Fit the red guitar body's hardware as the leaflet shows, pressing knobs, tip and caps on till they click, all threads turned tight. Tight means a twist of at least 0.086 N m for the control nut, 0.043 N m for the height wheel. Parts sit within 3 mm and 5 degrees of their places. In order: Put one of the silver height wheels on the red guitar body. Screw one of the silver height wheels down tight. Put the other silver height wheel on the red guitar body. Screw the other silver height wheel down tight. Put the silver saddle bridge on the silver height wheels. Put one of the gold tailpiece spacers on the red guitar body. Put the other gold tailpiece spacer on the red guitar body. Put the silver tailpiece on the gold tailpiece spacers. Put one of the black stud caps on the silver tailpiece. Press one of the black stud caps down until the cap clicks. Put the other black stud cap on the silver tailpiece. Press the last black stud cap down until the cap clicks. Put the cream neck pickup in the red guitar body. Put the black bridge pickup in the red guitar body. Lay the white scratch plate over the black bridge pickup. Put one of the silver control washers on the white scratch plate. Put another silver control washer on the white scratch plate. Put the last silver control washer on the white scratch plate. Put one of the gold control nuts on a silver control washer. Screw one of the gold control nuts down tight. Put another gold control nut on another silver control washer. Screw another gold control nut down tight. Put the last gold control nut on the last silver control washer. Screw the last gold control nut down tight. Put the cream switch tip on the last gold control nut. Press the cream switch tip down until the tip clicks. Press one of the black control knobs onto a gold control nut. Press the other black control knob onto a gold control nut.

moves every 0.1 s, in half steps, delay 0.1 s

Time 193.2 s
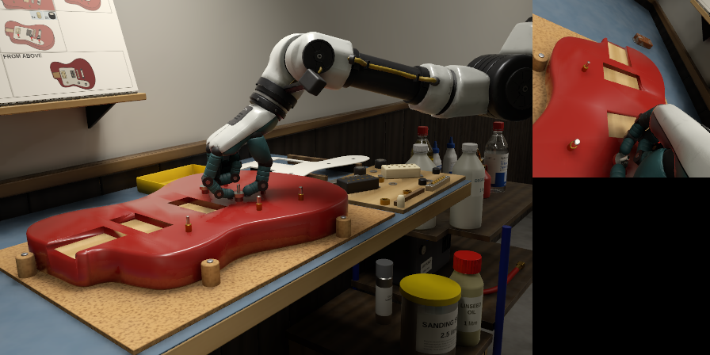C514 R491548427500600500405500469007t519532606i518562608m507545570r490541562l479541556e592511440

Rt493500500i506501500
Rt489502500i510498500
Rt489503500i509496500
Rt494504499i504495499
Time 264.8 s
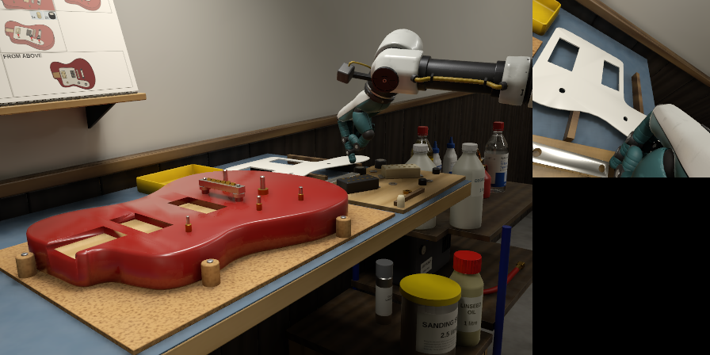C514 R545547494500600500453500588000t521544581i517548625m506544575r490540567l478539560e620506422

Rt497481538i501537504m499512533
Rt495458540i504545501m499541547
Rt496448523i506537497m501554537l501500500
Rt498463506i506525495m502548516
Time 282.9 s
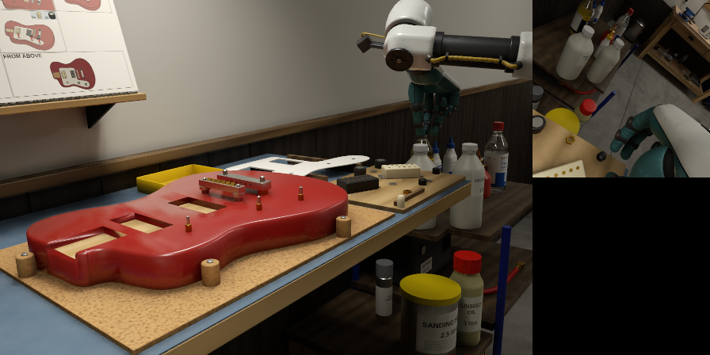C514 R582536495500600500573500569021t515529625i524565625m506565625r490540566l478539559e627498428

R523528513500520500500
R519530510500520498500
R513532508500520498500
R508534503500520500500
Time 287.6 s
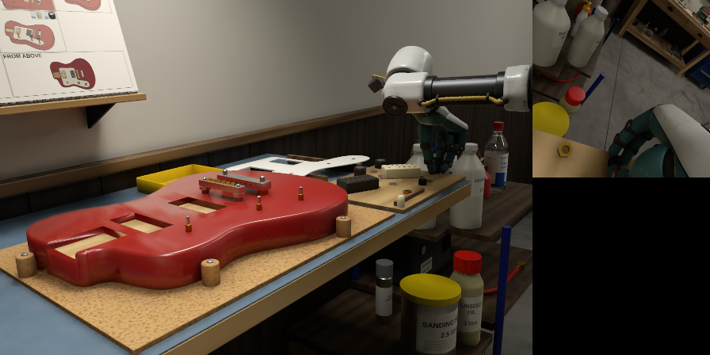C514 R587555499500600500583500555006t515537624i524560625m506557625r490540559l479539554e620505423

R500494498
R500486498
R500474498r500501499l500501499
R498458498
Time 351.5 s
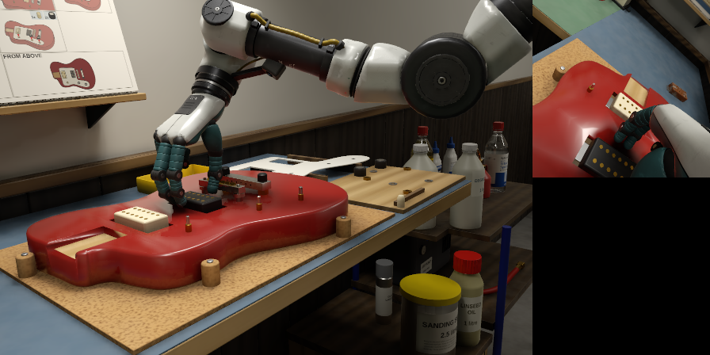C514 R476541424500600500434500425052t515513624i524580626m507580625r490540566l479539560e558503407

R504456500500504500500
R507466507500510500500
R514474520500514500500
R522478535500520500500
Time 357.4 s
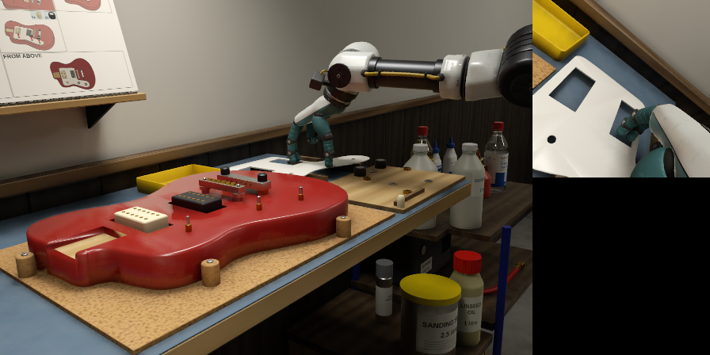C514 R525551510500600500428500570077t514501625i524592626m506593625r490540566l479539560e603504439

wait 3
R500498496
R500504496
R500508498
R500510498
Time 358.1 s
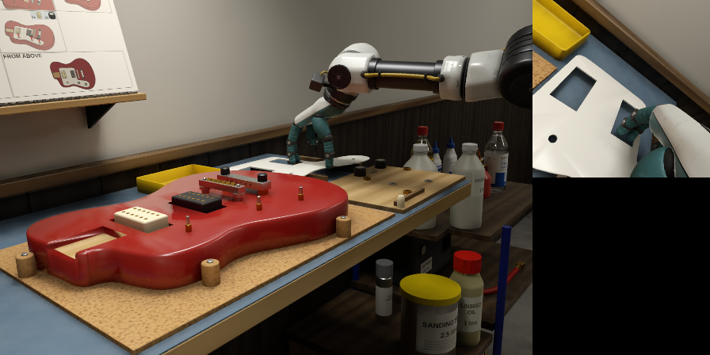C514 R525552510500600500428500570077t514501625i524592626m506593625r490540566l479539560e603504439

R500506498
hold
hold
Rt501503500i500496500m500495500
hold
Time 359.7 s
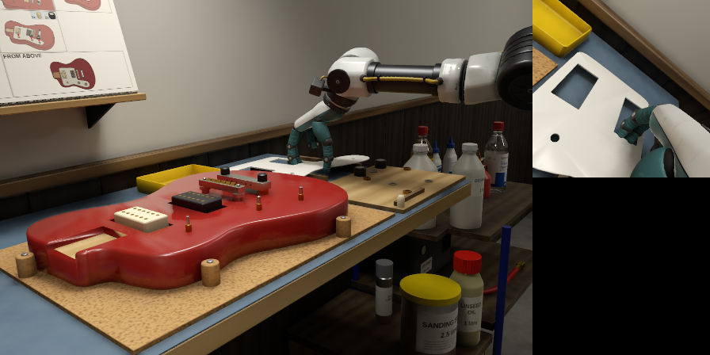C514 R525553510500600500428500570065t515506625i523586625m507587625r490540561l479540555e602504438

hold
R500494496r500500497l500501498
R500486496
R502474498500504500500r499501498l500501498
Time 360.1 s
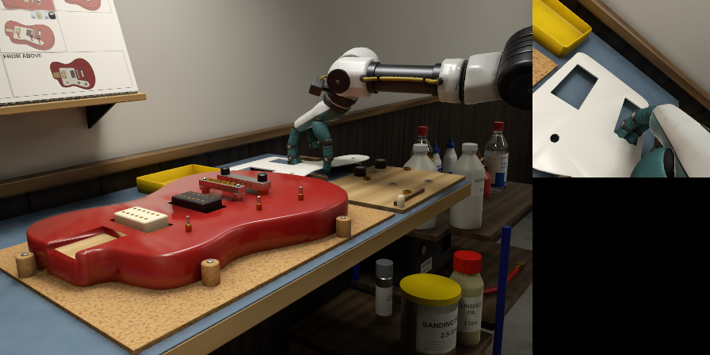C514 R525553510500600500428500570065t515506625i523586625m507587625r491540558l479540553e603504438

R502456498500512500500
R500444496500518500500
R500438496500522500500r500501499l500501499
R503440494500522500500
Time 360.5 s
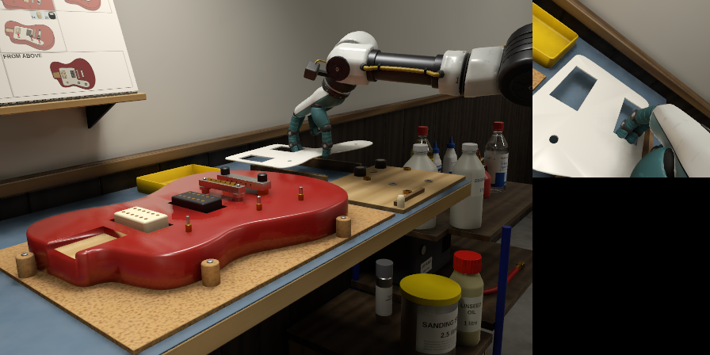C514 R525543510500600500437500577065t515506625i523586625m507587625r490541557l478541552e603503440

R507446493500520500500
R514456488500516500500r500502499
R521464480500512500500
R525474475500508500500
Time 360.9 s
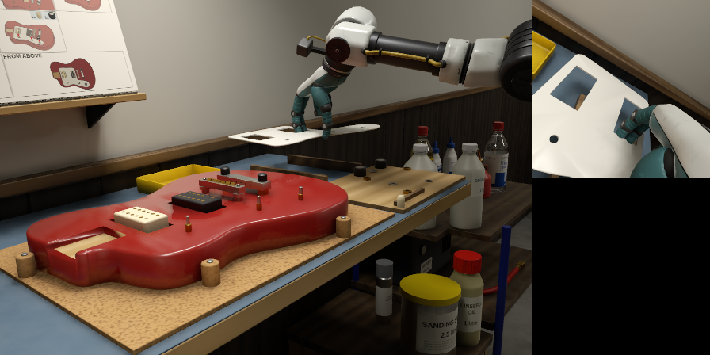C514 R527534508500600500446500584065t515506625i523586625m507587625r490543556l478542551e607501442

R532480472500506500500
R541486465
R550492456
R552496454
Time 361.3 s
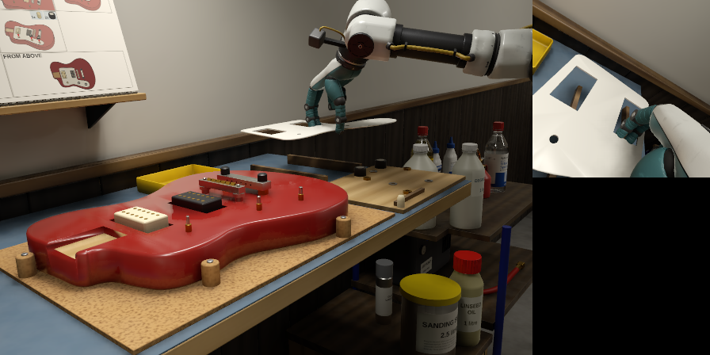C514 R534532502500600501449499586065t515506625i523586625m507587625r490543556l478542551e616499444

R548496457
R537494464
R523496475
R510498483
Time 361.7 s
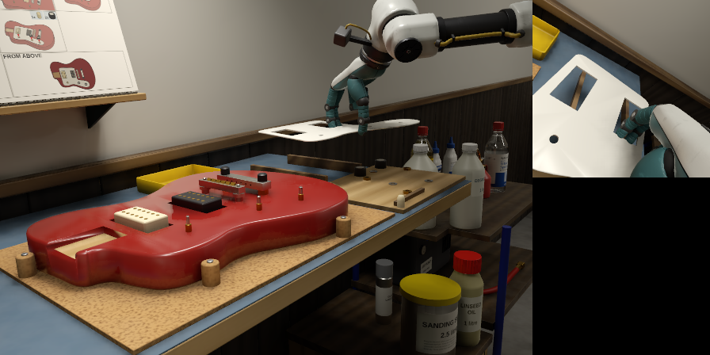C514 R544532494500600501449499586065t515506625i523586625m507587625r490543556l478542551e636477453

hold
hold
hold
R500496498
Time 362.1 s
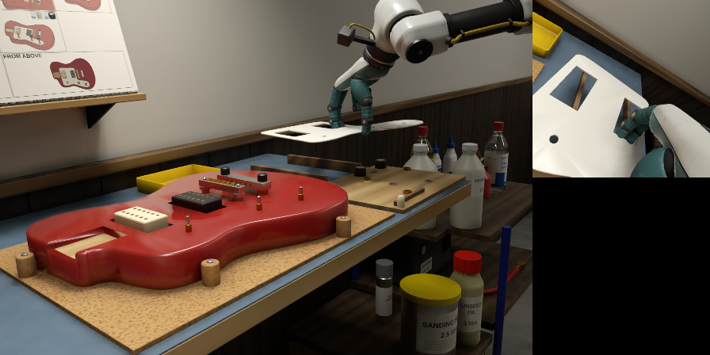C514 R544532493500600500449500586065t515506625i523586625m507587625r490543556l478542551e636474454

hold
hold
hold
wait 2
R496498500
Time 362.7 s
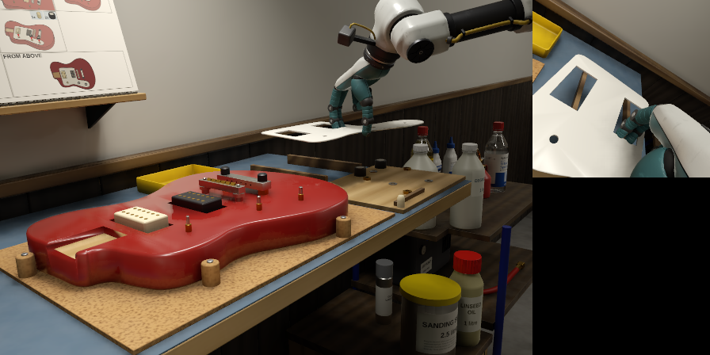C514 R544532493500600500449500586065t515506625i523586625m507587625r490543556l478542551e636473454

Rt500526497i500487499m499485497
hold
hold
hold
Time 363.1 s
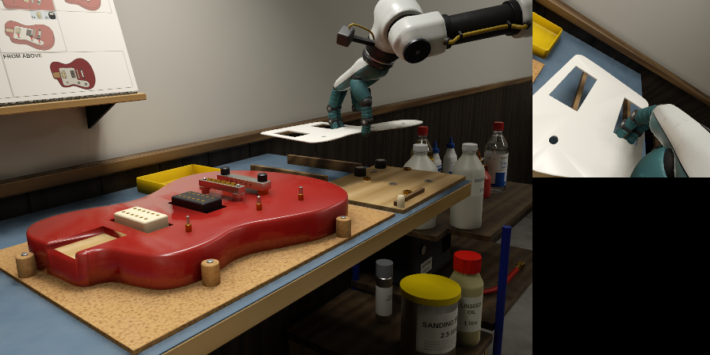C514 R543532493500600500449500586065t515506624i524586625m506587625r490543556l478542551e636476453

B495505500
B486515500
B478525500
B472531500
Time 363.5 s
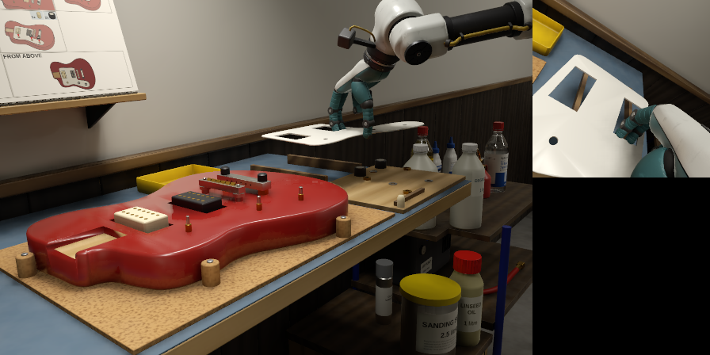C514 R545533489500600499449501586065t514506624i524586625m506587625r490543556l478542551e639476446

Rt502527497i499488500m499486498 B470533500
B474529500
B482520499
B492508500
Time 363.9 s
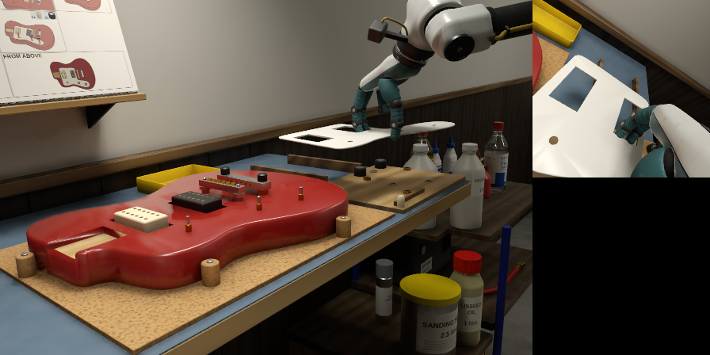C514 R554531470500600501449499586065t515506624i524586626m506587625r490543556l478542551e646476431

hold
hold
hold
hold
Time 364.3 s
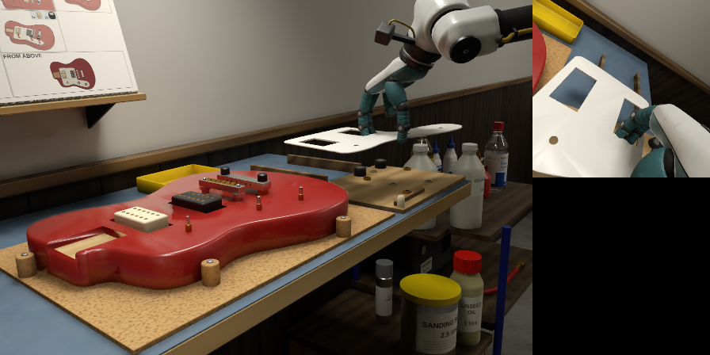C514 R554533472500600499449500586065t515506624i524586626m506587625r490543556l478542551e646476431

hold
hold
hold
hold
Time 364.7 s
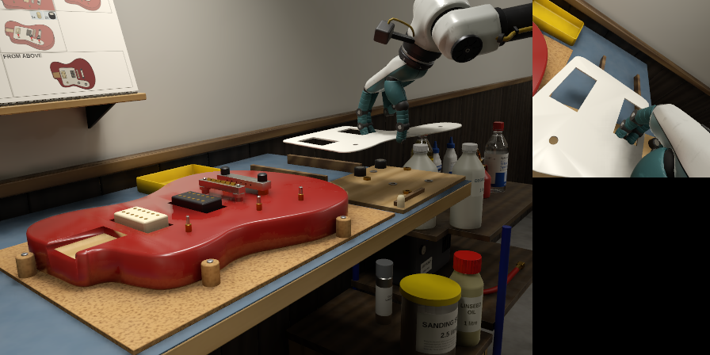C514 R554532470500600500449500586065t515506624i524586626m506587625r490543556l478542551e646476431

hold
hold
R497488494
R493482491
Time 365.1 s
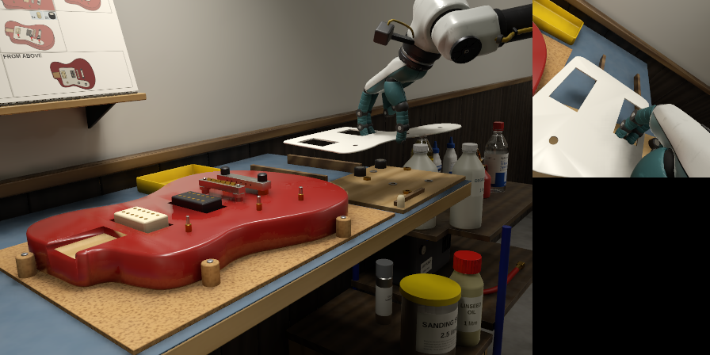C514 R554532471500600500449500586065t515506624i524586626m506587625r490543556l478542551e646476431

R486478484500498500500
R475478475500496500500
R460480463500496500500
R448484451500494500500
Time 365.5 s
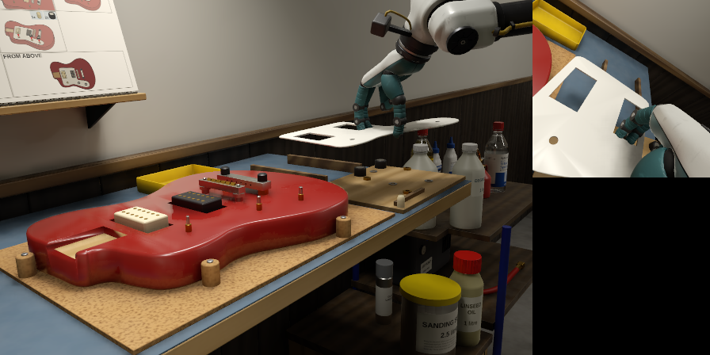C514 R551528467500600500447500585065t515506624i524586626m506587625r490543556l478542551e642487427

R435488440500494500500
R430488433500492498500
R426490430500492498500
R428494433502492500500
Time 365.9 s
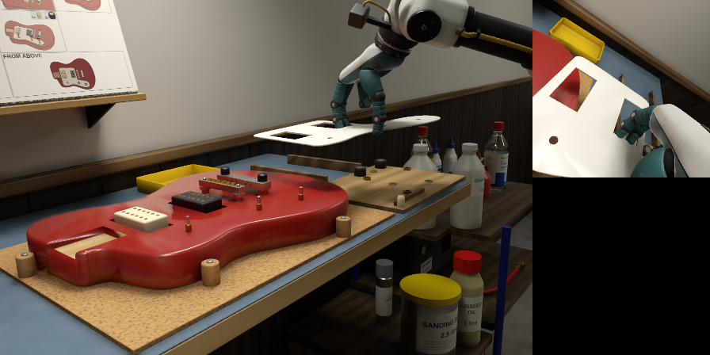C514 R537526456500600500443500582065t515506624i524586626m506587625r490543556l478542551e620510411

R430496431500494500500
R430496431500494500500
R430496431500492500500
R430498433502492500500
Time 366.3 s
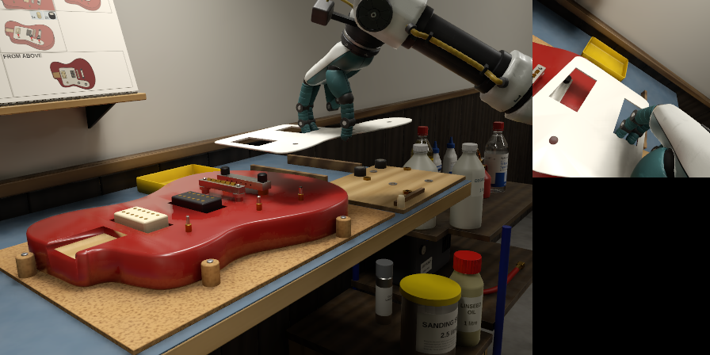C514 R522526442500600500439500580065t515506624i524586626m506587625r490543556l478542551e598518392

R432498433502494500500
R432500433500494502500
R432502433500492502500
R434504433500492502500
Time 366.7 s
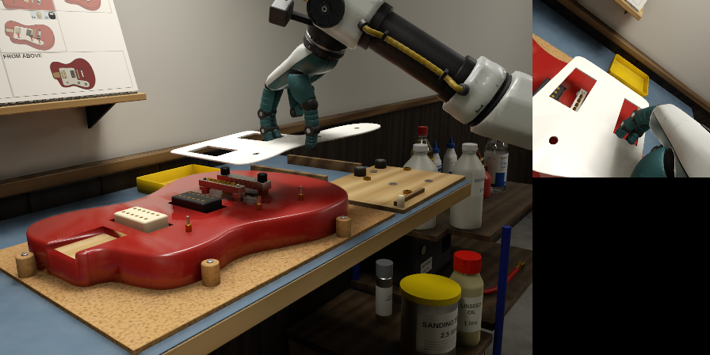C514 R507526429500600500435500576065t515506624i524586626m506587625r490543556l478542551e583517377

R437506436500494500500
R444508445500494500500
R451512452
R462514461502496502500
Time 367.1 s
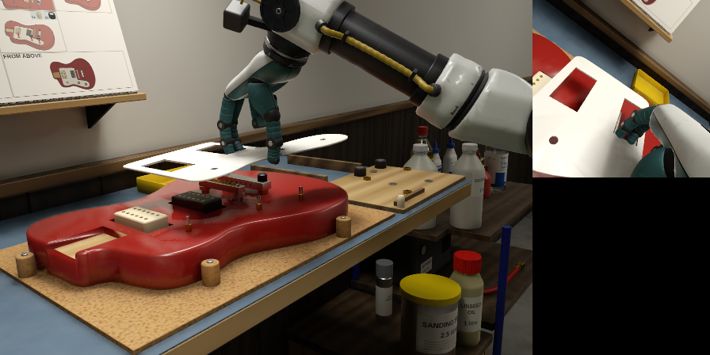C514 R495529417501600500432501573065t515506624i524586626m506587625r490543556l478542551e575514366

R471520470502496502500
R481520477
R490520485500498500500
R497516492
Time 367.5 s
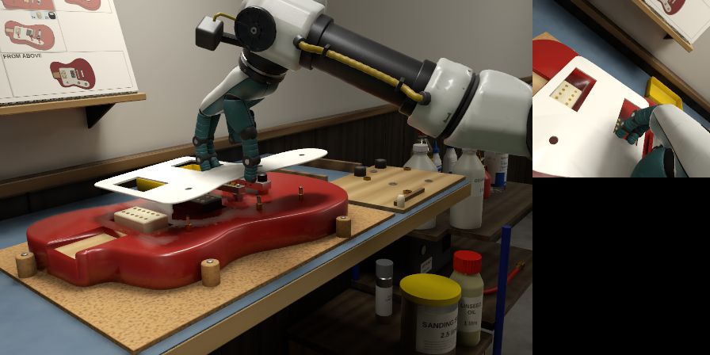C514 R489533412500600500430500572065t515506624i524586626m506587625r490543556l478542551e573513362

R500508498
hold
hold
hold
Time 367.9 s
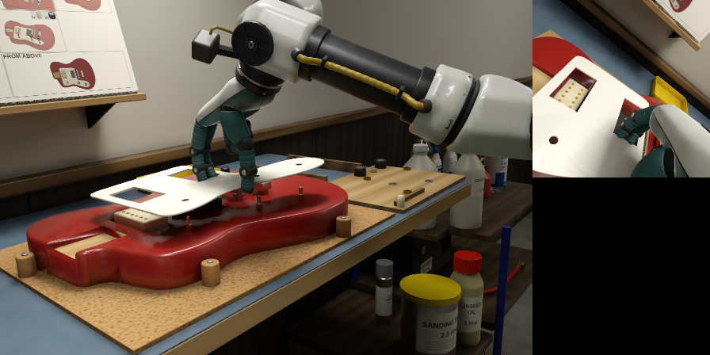C514 R488536412500600500430500571065t515506624i524586626m506587625r490543556l478542551e574514362

hold
hold
R504496497
hold
hold
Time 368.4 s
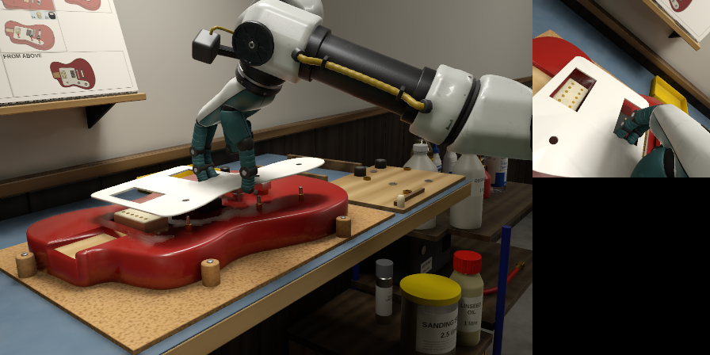C514 R489536412500600500430500571065t515506624i524586626m506587625r490543556l478542551e574514362

hold
R503502494503500510500
R503510494506498519500
R505514493506498521500
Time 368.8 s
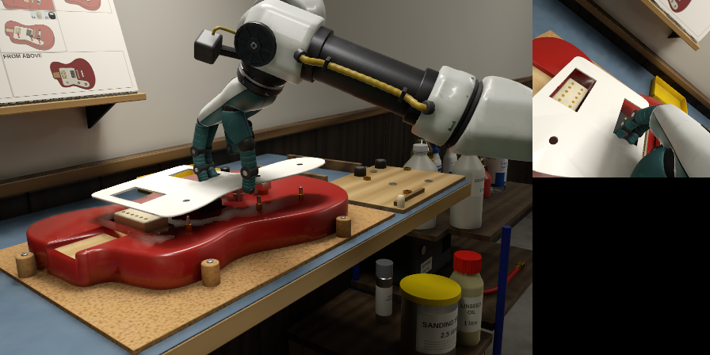C514 R489537411496600501430496571065t515506624i524586626m506587625r490543556l478542551e577516360

R505512495506500521500
R505506495504500515500
hold
hold
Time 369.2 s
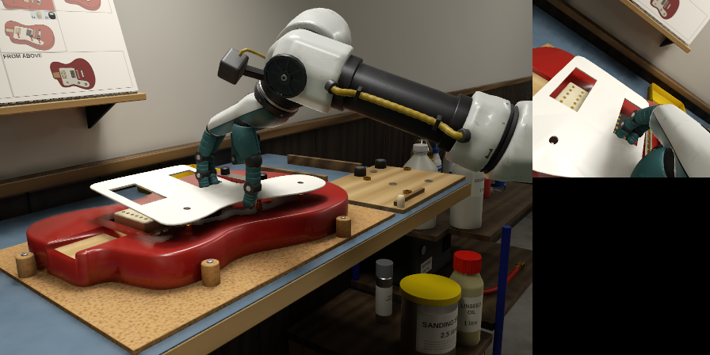C514 R489539411485599505430486571065t515506624i524586626m506587625r490543556l478542551e582519359

R500498498
hold
hold
Ri498487499m501486498
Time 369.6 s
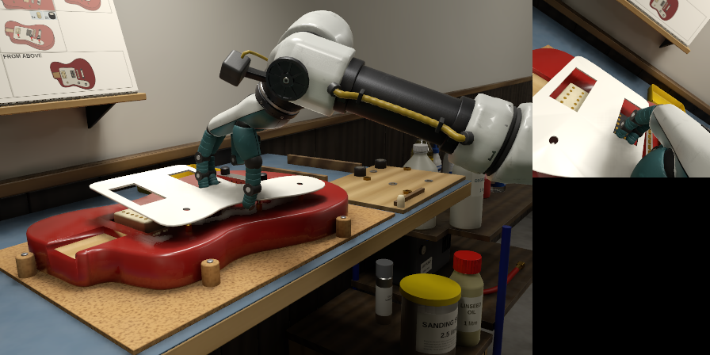C514 R489539411484599505430486570065t515506624i524586626m506587625r490543556l478542551e582519358

R502498498
R502502500
R502504498
R500504498
R500504498
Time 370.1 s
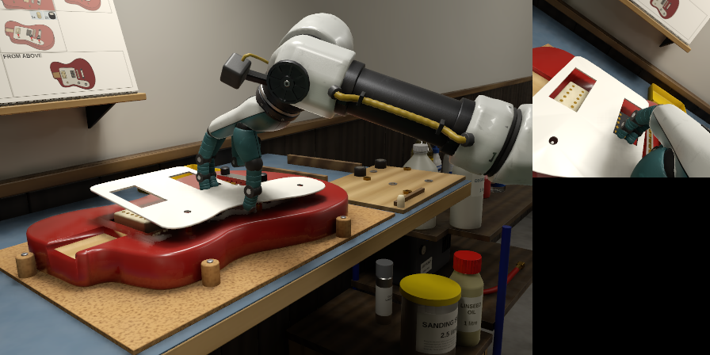C514 R489540411485599505430486570065t515506624i523586626m507587625r490543556l478542551e583520359

R500506498
R502506498
R502504498
hold
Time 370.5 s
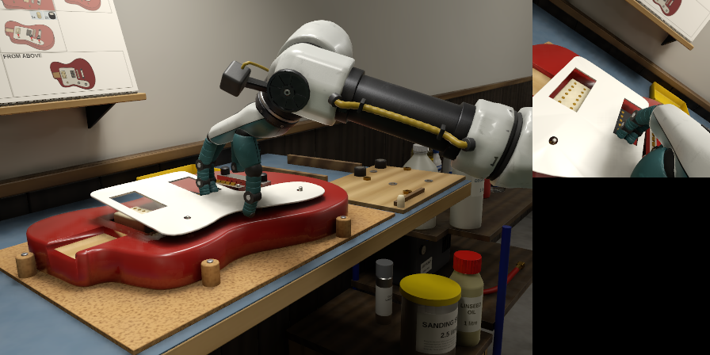C514 R489542411485599505430486570065t515506624i523586626m507587625r490543556l478542551e583520359

R500498496
hold
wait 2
R502498498500502502500
R504498499498502502500
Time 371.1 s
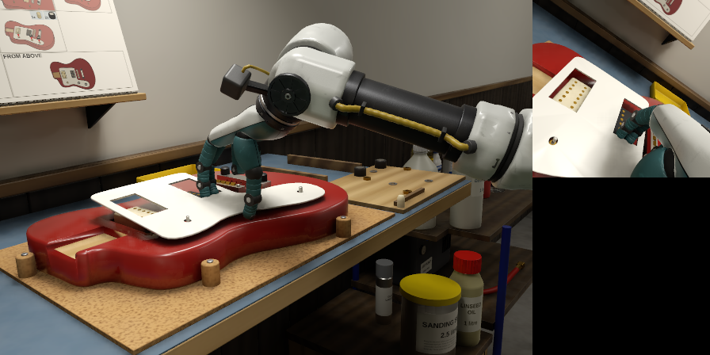C514 R489543411484599505431485571065t515506624i523586626m507587625r490543556l478542551e583520359

hold
hold
hold
Rt500514500i500494500m499493500
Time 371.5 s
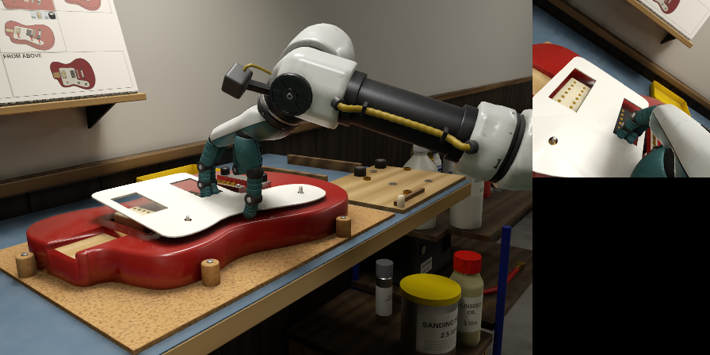C514 R489543411484599504431486571065t515506624i523586626m507587625r490543556l478542551e583520359

Rt500501500i500500501m500499500
Rt500498500i500502500m500502500
Rt500496500i500504500m500504500
R500498498t500496500i500506499m500505500r500499502l500499501
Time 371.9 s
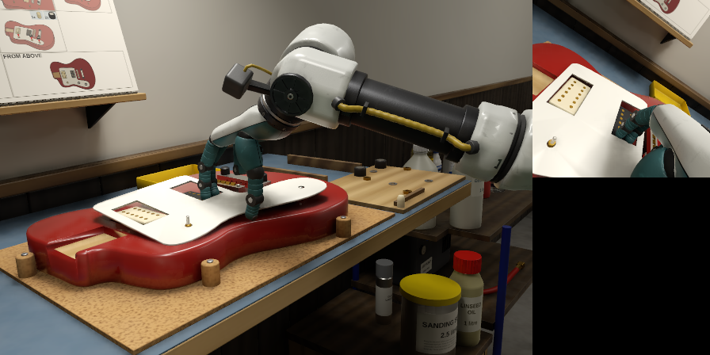C514 R489543411484599504431486571069t515503624i523587626m507588625r490543556l478542551e584520359

Rt500497500m500506501r500496503l501498505
Rt500499500i500502500m499505501r500499505l500499503
Rr500499503l501498503
Rr500501505l501498503
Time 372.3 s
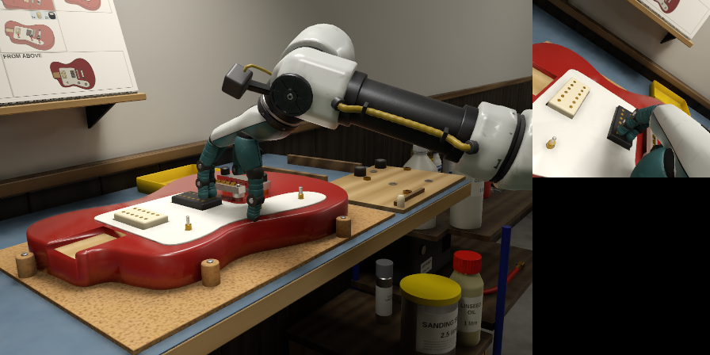C514 R489543411484599504431486571078t515500624i523593625m507594626r490541560l478540555e583520359

hold
Rm499500500r500501503l500500502
Rm500499500r500500502l500500501
Rl500500501
R500496498l500500501
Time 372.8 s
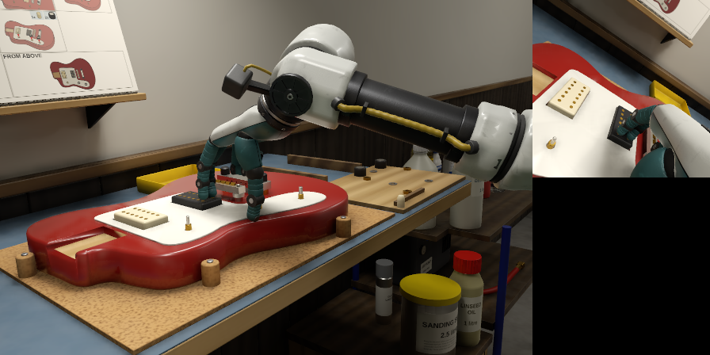C514 R489543411484599504431486571079t515500624i523592626m506595626r490541565l479538558e583520359

R500490498499500494500m500498500r500499501
R498480498497500488500l500501501
R498464498496500485500
R498456498496500485500
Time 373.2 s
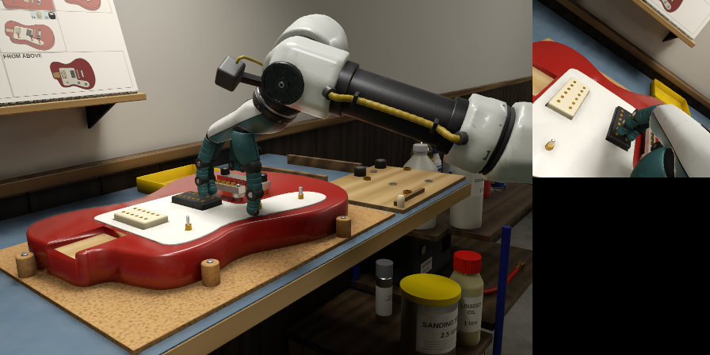C514 R489540411490600502430492571078t515500624i523592626m506593626r490540566l478539559e579518360

R498460498498502486500
R500470498498502486500
R500482498497500490500
hold
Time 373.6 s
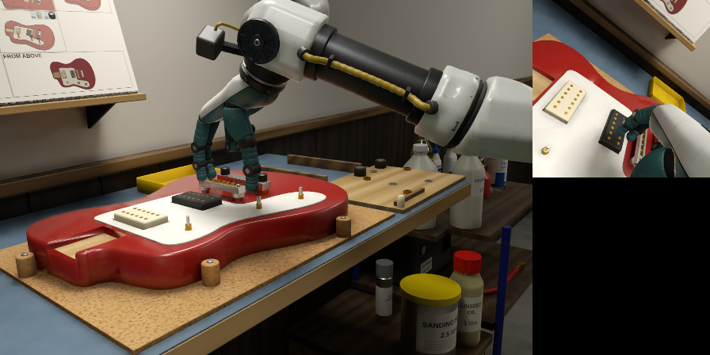C514 R489534411499600500431500572078t515500624i523592626m506593626r490540566l478539560e574514361

hold
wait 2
Rt500499500i499502500m500494499
Rt501495500i497507500m499477491
Rt500491499i494511499m499456470
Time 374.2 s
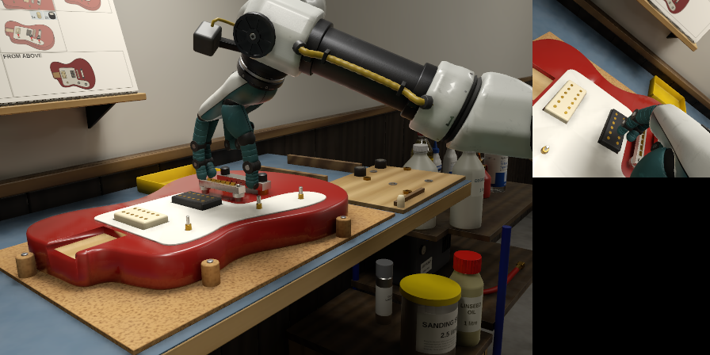C514 R489534411500600500430500572077t515500624i523594626m506589625r490540566l478539560e573514362

Rt500490499i493510498m500460456
Rt500493499m501478465
hold
Rm501498493
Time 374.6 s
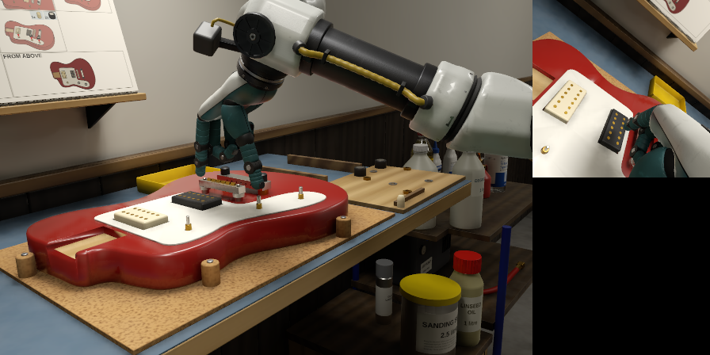C514 R489534411500600500430500572071t515488623i515605624m506544581r490540566l478539560e573514362

Rm500500495
R502496498t500505501i500495501m500500496
R508496503500502500500t500511501i500489501
R517498508502506500500t500513501i500486501
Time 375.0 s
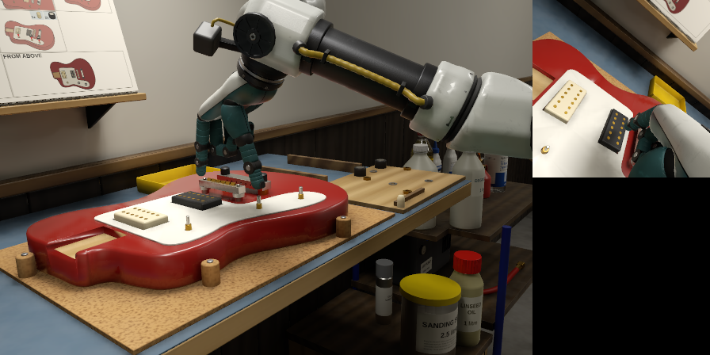C514 R489534411500600500430500572066t515491624i515602625m506544575r490540566l478539560e574514362

R530500520502510500500t500511498i500487494
R543500531500514500500t500510492i500487486
R559500545500520500500t501512484i501488483
R572502555500524500500t500510485i501490489
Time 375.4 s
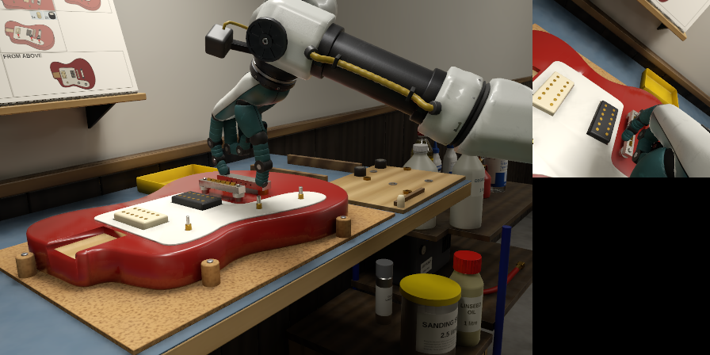C514 R496534416500600500436500577040t515508620i515581615m506544574r490540566l478539560e579517366

R581504564500528500500t501511490i502490496
R585504567500530500500t501511496i501489500
R587504567500530500500t501510499i500495500
R588502567500530500500t501508500i501495500
